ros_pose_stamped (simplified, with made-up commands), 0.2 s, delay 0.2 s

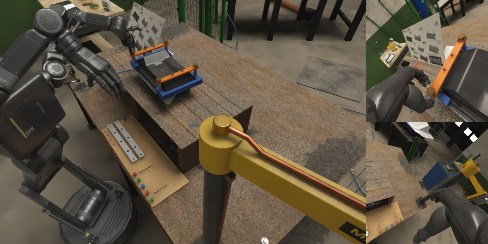R 430 71 639, 0 0 -100, 100 0 0, 96, tips 15 -12 123, 21 106 124, 4 106 125, -13 107 122, -28 104 102. L 153 659 403, 0 0 -100, 38 -93 0, 35, tips 15 -22 124, 24 -71 125, 6 -72 125, -10 -40 66, -22 -39 60. Base. Camera 885 -399 1090, -27 63 -73, 94 33 -5
right_pose: {position: {x: 0.4296, y: 0.0710, z: 0.6390}, orientation: {x: 0.707, y: 0.707, z: -0.003, w: 0.000}}
right_gripper: {position: 0.0960}
right_thumb: {thumb_x: 0.0149, thumb_y: -0.0120, thumb_z: 0.1231}
right_index: {index_x: 0.0211, index_y: 0.1056, index_z: 0.1242}
right_middle: {middle_x: 0.0039, middle_y: 0.1063, middle_z: 0.1253}
right_ring: {ring_x: -0.0126, ring_y: 0.1067, ring_z: 0.1216}
right_little: {little_x: -0.0282, little_y: 0.1043, little_z: 0.1022}
left_pose: {position: {x: 0.1530, y: 0.6594, z: 0.4035}, orientation: {x: -0.981, y: -0.192, z: 0.001, w: 0.001}}
left_gripper: {position: 0.0351}
left_thumb: {thumb_x: 0.0149, thumb_y: -0.0218, thumb_z: 0.1238}
left_index: {index_x: 0.0235, index_y: -0.0715, index_z: 0.1250}
left_middle: {middle_x: 0.0060, middle_y: -0.0723, middle_z: 0.1251}
left_ring: {ring_x: -0.0097, ring_y: -0.0404, ring_z: 0.0660}
left_little: {little_x: -0.0215, little_y: -0.0391, little_z: 0.0598}
base: {forward: 0.0000, left: 0.0000, turn_left: 0.000}

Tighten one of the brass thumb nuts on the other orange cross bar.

right_pose: {position: {x: 0.4294, y: 0.0708, z: 0.6391}, orientation: {x: 0.707, y: 0.707, z: -0.003, w: 0.000}}
left_pose: {position: {x: 0.1527, y: 0.6598, z: 0.3981}, orientation: {x: -0.982, y: -0.191, z: 0.002, w: 0.001}}
left_gripper: {position: 0.0353}
left_thumb: {thumb_x: 0.0150, thumb_y: -0.0216, thumb_z: 0.1238}
left_index: {index_x: 0.0235, index_y: -0.0711, index_z: 0.1250}
left_middle: {middle_x: 0.0060, middle_y: -0.0724, middle_z: 0.1250}
left_ring: {ring_x: -0.0097, ring_y: -0.0404, ring_z: 0.0661}
left_little: {little_x: -0.0214, little_y: -0.0391, little_z: 0.0598}
base: {forward: 0.0000, left: -0.0002, turn_left: 0.000}
